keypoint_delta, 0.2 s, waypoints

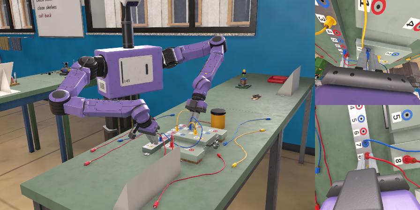R -33 558 1285, 29 87 40, 82 -1 -57, 12. L 151 515 1367, -29 85 -43, 82 0 -57, 12. Base. Camera 605, -1 29 96, 100 3 0

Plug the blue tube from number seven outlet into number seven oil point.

R501501498508498497489498510 L500512497494504513514503499 B500500500
